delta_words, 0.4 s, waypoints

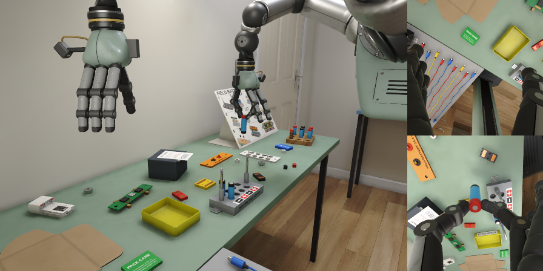R 137 192 947, 0 100 1, 69 0 -72, 13, tips 0 -16 145, 23 82 143, 0 14 146, -23 82 143. L -166 103 523, 1 100 0, 13 0 99, 126, tips 0 76 145, 23 -74 147, 0 -74 147, -23 -74 147. Base. Camera 428, 0 27 96, 100 1 0

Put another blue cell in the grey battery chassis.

R left 24 down 29 near 86 ccw 5 close 12t500512495i500500500m500482492r500500500 L near 1 B500500500
